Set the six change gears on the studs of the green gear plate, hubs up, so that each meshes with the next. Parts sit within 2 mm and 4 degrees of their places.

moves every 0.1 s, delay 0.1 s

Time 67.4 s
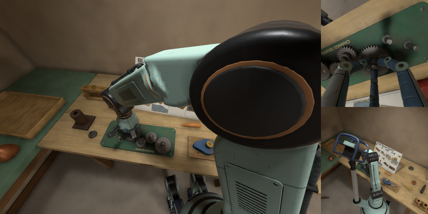C551 R463624318499600499454501589018t500483645i515508645m485508645e523514276

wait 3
Rt500512494i485492491m515491491
Rt500501500i499500500m501500500
Rt500498500i502501500m498501500
R500498500t500496500i503502500m497502500
R500490500t500493500i506504500m494503500
R497479500t500491501i507505501m493504501
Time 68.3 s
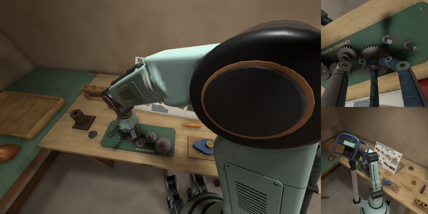C551 R463622318499600499454500589027t500478646i518510645m481510645e523514275

R486471499502499505500t500494501i506504501
R473468499504498509500
R465472498503497510500
R458477499501496510500
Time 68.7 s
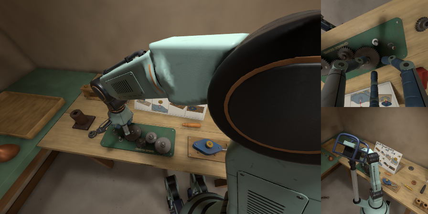C551 R452609318488599503452492587039t500472647i524514646m476513646e525512272

R454484499500495508500m500501500
R453491499499495505500
R451501499500494501500
R452511500501494496500
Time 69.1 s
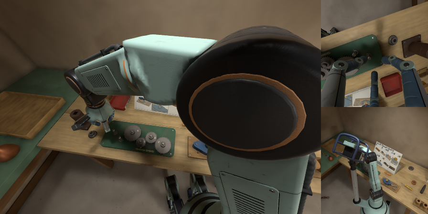C551 R431605317482598501445489583040t500472647i524514646m476514646e514517275

R454520500501496493500
R458525500501497491500
R466524502500497491500
R475521503500498493500
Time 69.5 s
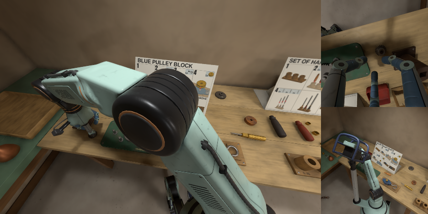C551 R414614318495600501440497580040t500472647i524514646m476514646e493535279

R484514502500499496500
R491508502500500497500
hold
R499501500
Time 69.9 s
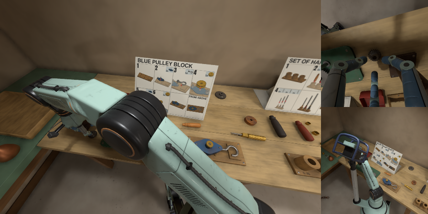C551 R409618318500600500439500579040t500472647i524514646m476514646e486543280

hold
hold
hold
R500508500
R500515500
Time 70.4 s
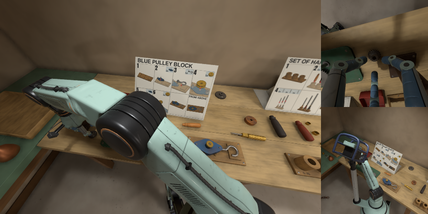C551 R409619318500600500439500579040t500472647i524514646m476514646e486543280

R499518500
R500516499
R500512499
R500508500
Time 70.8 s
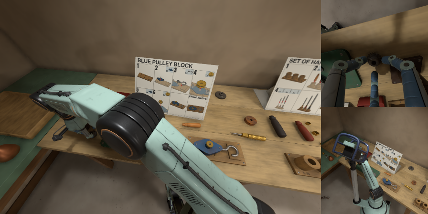C551 R409626318500600500439500579040t500472647i524514646m476514646e485545281

hold
R500501500
hold
hold
hold
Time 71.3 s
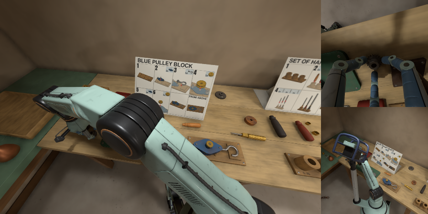C551 R409627318500600500439500579040t500472647i524514646m476514646e485545281

Rt500512500i491495500m510494500
hold
Rt500512500i490494500m510494500
Rt500501500i496498500m504497500
Rt500502499i499499500m502499499
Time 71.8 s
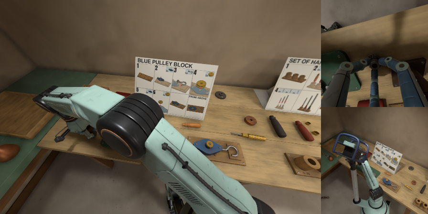C551 R409627318500600500439500579022t500482648i517510647m483510647e485545281

Rt500512494i488493493m514492492
Rt500521489i477487485m524486484
Rt500524487i473484481m528484480
Rt500523487i473485481m527483480
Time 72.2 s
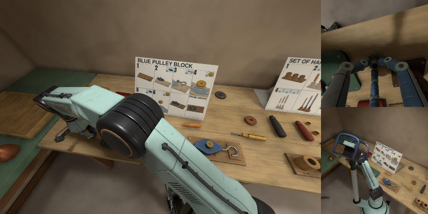C551 R409628318500600500439500579019t500484646i516509646m485509646e485545281

Rt500523487m528483480
Ri472484480
hold
R500497500
R500493500
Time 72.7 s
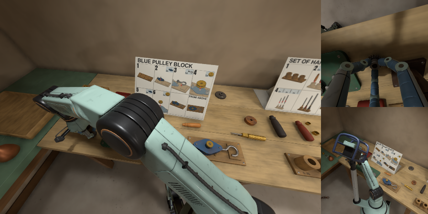C551 R409627318500600500439500579018t500484646i515509646m485510646e485545281

R500486500
R500479500
R500477500
R500483500
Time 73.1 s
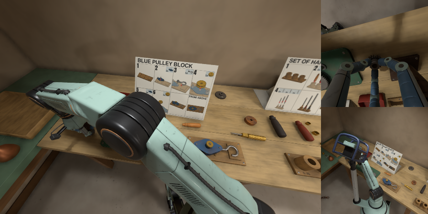C551 R409619318500600500439500579018t500484646i515509646m485509646e486543280

R500491500
hold
R500499500m527482480
hold
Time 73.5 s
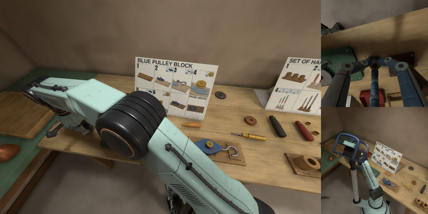C551 R409617318500600500439500579018t500484646i515509646m485509646e486543280

hold
hold
R509492498500497500500
R519483496500494500500
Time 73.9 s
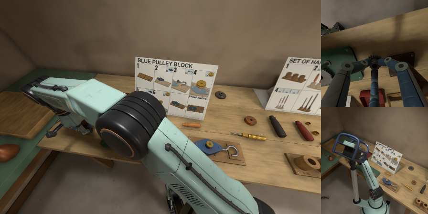C551 R410616318500600500438500578018t500484646i515509646m485509646e488541280

R529474494500492500500
R537471492500490500500
R543475491500488500500
R546484490499488499500
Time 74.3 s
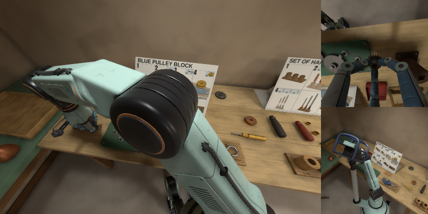C551 R425605314499600501427498568018t500484646i515509646m485509646e502525276

R546501490499488499500
R544516491500488499500
R536521493500490499500
R527520494499492499500
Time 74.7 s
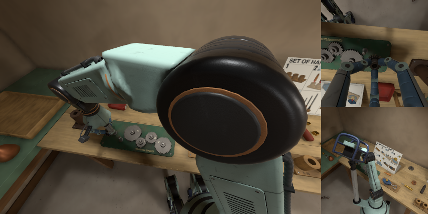C551 R444610310499600501416499554018t500484646i515509646m485509646e516516273

R517514496499495499500
R510508498500497499500
R505503499
hold
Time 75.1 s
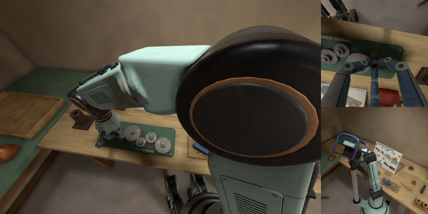C551 R449614309500600501413500550018t500484646i515509646m485509646e518514272

hold
hold
hold
R499504499500499500500
R499509499
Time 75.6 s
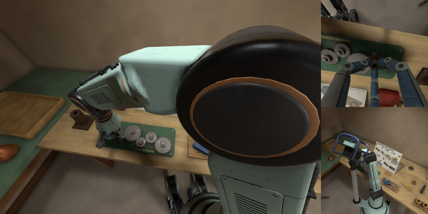C551 R449615309500600501413500549018t500484646i515509646m485509646e518515273

R500512500
R500513500
R500513500500500501500
R500511500
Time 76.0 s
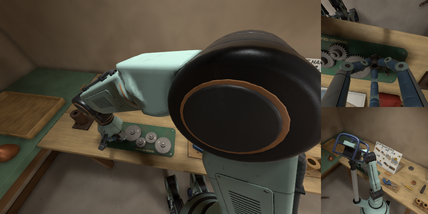C551 R449620309500600501413500549018t500484646i515509646m485509646e517516273

R500509500
R500507500
hold
R500501500
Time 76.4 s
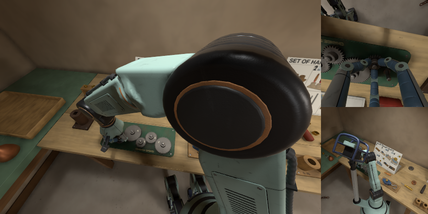C551 R449623309500600501413500549018t500484646i515509646m485509646e515517274

hold
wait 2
Rt500512494i485492492m515491492
R500499500t500499500i499500500m501500500
Rt500498500i502501500m498501500
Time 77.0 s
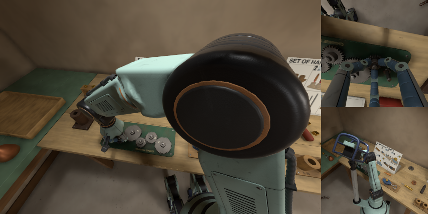C551 R449624309500600501413499549020t500483646i515509646m484509647e515517274

R500497500t500496500i503502500m497502500
R500487500t500491500i508504500m492504500
R503476500501500501500t500489500i509505500m492505500
R516469505502500505500t500493500i506503500m495503500
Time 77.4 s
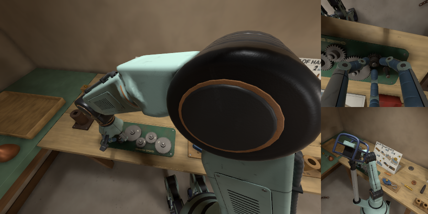C551 R449618309499600501413498549035t500474647i522513646m478513647e518515273

R531467510503499510500
R541471513504499514500
R546477514505499515500
R548481515508500513500
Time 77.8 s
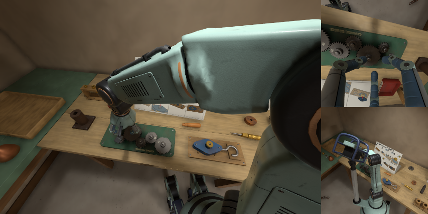C551 R465605315480598507414479547040t500471647i524514646m476514647e540505263

R549484515511501509500
R549486514513501506500
R548487514514501503500
R549488514514502500500
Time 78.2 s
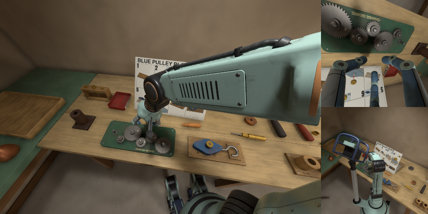C551 R487598322469591526418460542040t500471647i524514646m476514647e556501246

R549490514513503498500
R550492514512504496500
R551493513511504495500
R551493512510504493500
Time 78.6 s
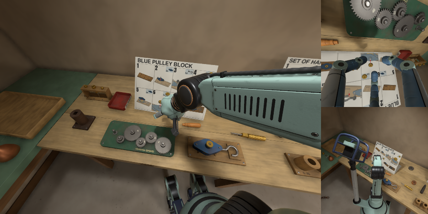C551 R509594328474586543419456538040t500471647i524514646m476514647e560501231

R552494512510505492500
R551494512509506491500
R551494512508506490500
R551495512506505489500
